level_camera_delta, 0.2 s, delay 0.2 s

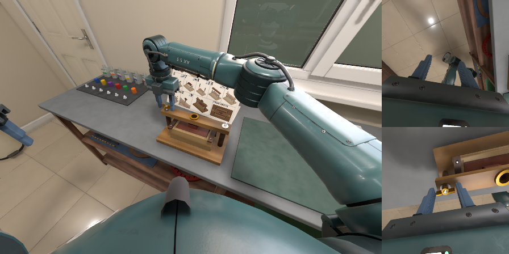R -102 319 428, 0 100 0, 93 0 -38, 47. L -452 259 183, 1 100 0, 87 0 50, 60. Base. Camera 477, 0 72 69, 100 0 0

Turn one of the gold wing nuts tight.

R496496488500500500502 B500500500
